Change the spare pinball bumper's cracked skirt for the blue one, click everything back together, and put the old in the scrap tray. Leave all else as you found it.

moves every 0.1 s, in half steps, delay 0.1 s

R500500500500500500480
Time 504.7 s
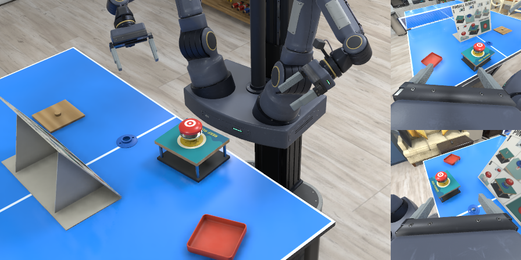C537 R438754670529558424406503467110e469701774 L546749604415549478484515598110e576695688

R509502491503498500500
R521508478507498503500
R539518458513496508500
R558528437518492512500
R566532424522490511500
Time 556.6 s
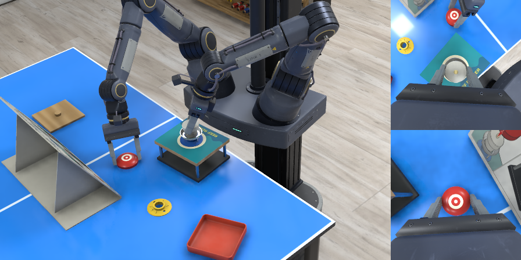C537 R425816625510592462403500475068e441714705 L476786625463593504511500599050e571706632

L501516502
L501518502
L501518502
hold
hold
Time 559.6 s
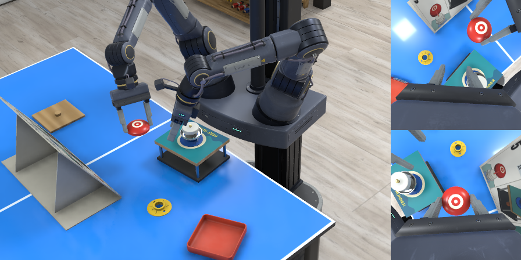C537 R442780624516592463408500460068e453702718 L461779602461592505511499599052e560714619

R598460500502488499500 L456550413e452562443
R602466499500490500500 L462554412501498504500
R602470499500490500500 L471558413
R600472500499490498500 L478564417498500504500
R583494500499492498500 L488568438
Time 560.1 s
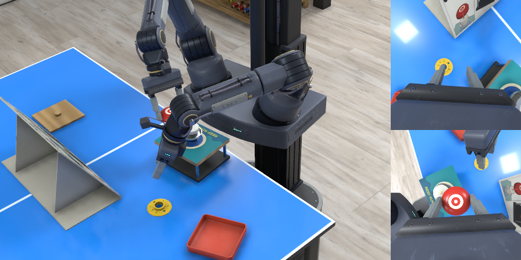C537 R469771624519592465413500451068e461698721 L452794579458591506511499599052e548731606

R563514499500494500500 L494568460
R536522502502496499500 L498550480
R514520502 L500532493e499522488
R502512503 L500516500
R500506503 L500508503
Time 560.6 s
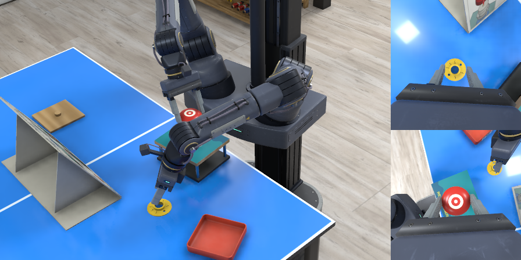C537 R478776624521592467414501449068e463698719 L451806573458590505511500599052e546738602

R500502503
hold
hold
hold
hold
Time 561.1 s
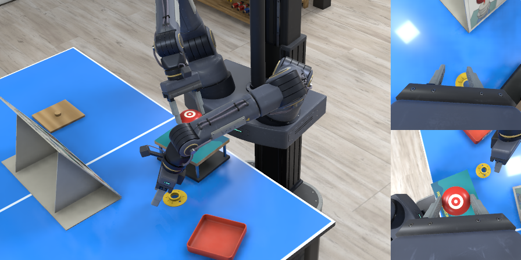C537 R478776624521592466414501449068e463698718 L451807573458590505511500599052e546738602

hold
R500514503 L506498505501506502500
R499530506 L511498512501514502500
R499532506 L520498518500524500500
R498526504 L526496523498532501500
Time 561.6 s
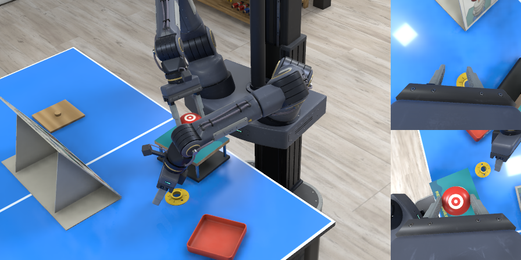C537 R478781624521592467414501449068e463699717 L453807575458590509521500598052e548739601

R500522503 L528496526498538501500
R501520502 L530498525500538500500
R501518502 L527500525502538499500
R501518504 L526506523500534500500e512520489
R501520504 L519522516500524500500
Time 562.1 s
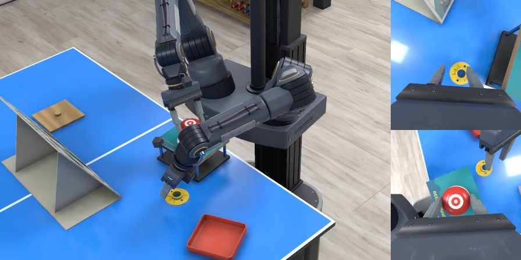C537 R478785624521591465414500449068e462699716 L461807581463590523553501585052e553741599

L512534511501514502500
L503532505
L501520502
L501512502
hold
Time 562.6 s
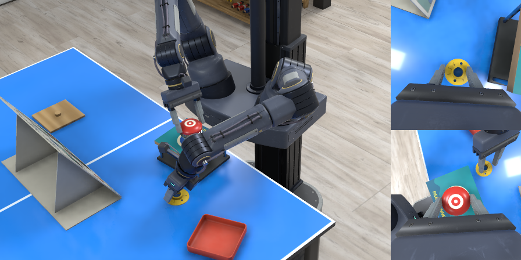C537 R478785624521591465414500449068e462699716 L462814582464590526558500581052e554745598

L500500500
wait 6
L498498501
hold
hold
L501498502
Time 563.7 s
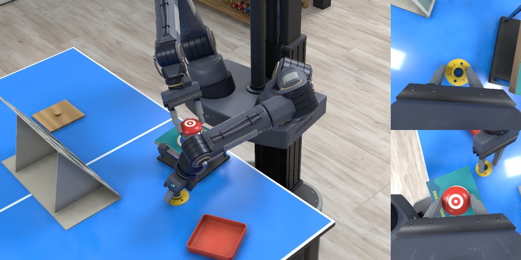C537 R478785624521591465414500449068e462699716 L462814582464590525558500581052e554745598

hold
R501512504
R501504502
R501500502
R501498502 L501498502499500498460
L501498502499500498460
L500498503500500500460
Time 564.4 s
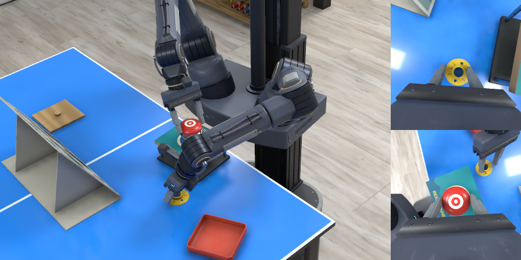C537 R478785624521592466414501449068e463699716 L462814582464590525558500581052e554745598

hold
L501500502500500500460
L501500502500500500490
L501500502500500500490
L501500502500500500490
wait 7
R501500502
R501504502500500500522
hold
